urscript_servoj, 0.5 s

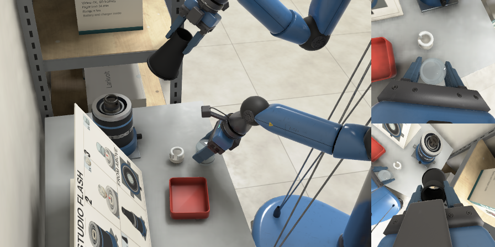R joints -16 9 124 -1 -100 -50, 535 -88 297, 53 13 -84, 79 -45 43, 52. L joints -28 -11 97 -11 -52 -161, 451 52 38, 56 -13 -82, -24 -97 0, 56. Torso joints 741. Camera 446 1050 1029, 4 -74 -67, -100 -8 3
servoj([-0.2836, 0.1571, 2.1701, -0.0217, -1.7467, -0.8701]) # right
rq_move(113) # right
servoj([-0.4971, -0.1964, 1.6902, -0.1899, -0.9070, -2.8119]) # left
rq_move(104) # left
set_torso([0.741])

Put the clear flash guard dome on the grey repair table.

servoj([-0.2842, 0.1563, 2.1722, -0.0227, -1.7463, -0.8702]) # right
rq_move(138) # right
servoj([-0.4950, -0.1933, 1.6672, -0.1839, -0.8846, -2.8212]) # left
rq_move(55) # left
